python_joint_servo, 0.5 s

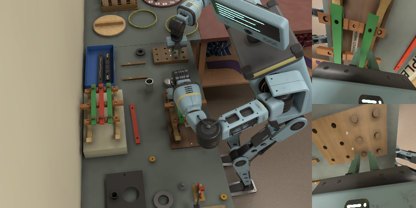R joints 92 78 -78 123 78 -82 -44, 390 -372 36, -1 0 -100, -100 0 1, 25. L joints 109 24 -85 108 83 -94 -6, 442 58 95, 0 1 -100, 100 0 0, 21. Torso joints 393. Base. Camera 661 1140 1459, -6 -63 -77, -99 12 -2
right.servo_j([1.609, 1.354, -1.365, 2.152, 1.369, -1.429, -0.771])
right.gripper.move(0.025)
left.servo_j([1.908, 0.413, -1.488, 1.886, 1.451, -1.642, -0.109])
left.gripper.move(0.021)
torso.move(0.393)
base.move(0.000, 0.000, 0.000)

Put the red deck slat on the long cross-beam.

right.servo_j([1.591, 1.349, -1.374, 2.143, 1.350, -1.411, -0.772])
right.gripper.move(0.003)
left.servo_j([1.899, 0.414, -1.493, 1.885, 1.440, -1.635, -0.111])
left.gripper.move(0.000)
